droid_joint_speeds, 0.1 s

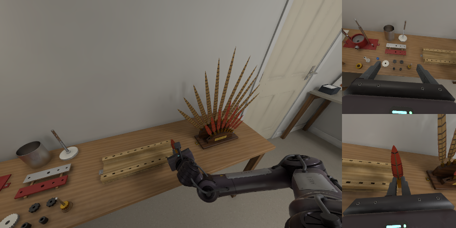R joints 42 58 -88 122 46 -65 -145, 525 -200 107, 86 -13 -49, 0 -97 26, 11. L joints 118 117 -79 138 -81 2 112, 387 418 326, 71 0 -70, 0 -100 0, 100. Torso joints 698. Base. Head -20 35. Camera 136 -29 646, 77 -28 -58, -34 -94 0

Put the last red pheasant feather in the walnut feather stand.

[-0.09, 0.59, 0.21, -0.05, -0.60, 0.29, 0.21, 0.94, 0.00, 0.00, 0.00, 0.00, 0.00, 0.00, 0.00, 0.09, 0.000, 0.000, 0.000, 0.00, 0.00, 0.00]
